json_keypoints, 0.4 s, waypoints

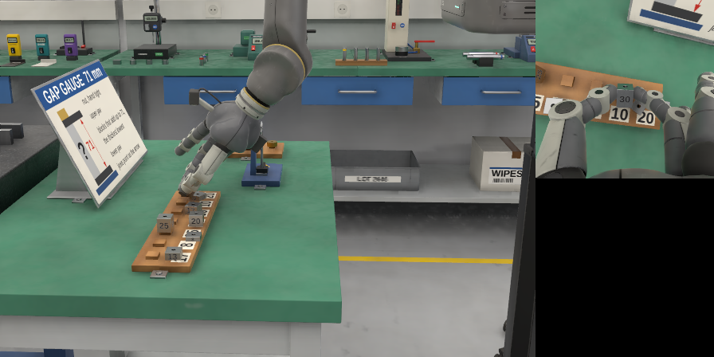R 646 127 910, 63 -4 -77, 8 -99 11, 19, tips 0 -22 176, 30 108 170, 0 20 178, -30 99 175. Base. Camera 441 1365 1298, 5 -95 -30, -100 -4 -1
{"arm": {"points": [570.3, 131.8, 1002.8, 644.7, 146.7, 907.8, 647.9, 108.3, 912.2], "thumb": [0.0, -21.8, 175.8], "index": [30.3, 108.2, 170.2], "middle": [0.0, 20.3, 177.9], "ring": [-30.3, 99.3, 174.9]}, "base": [0.0, 0.0, 0.000]}

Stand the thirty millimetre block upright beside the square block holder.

{"arm": {"points": [471.2, 159.2, 966.1, 577.0, 164.4, 908.5, 577.3, 140.5, 912.0], "thumb": [0.0, -12.3, 172.8], "index": [30.3, 108.4, 170.4], "middle": [0.0, 5.1, 172.6], "ring": [-30.3, 99.0, 175.1]}, "base": [0.2, 0.0, 0.000]}
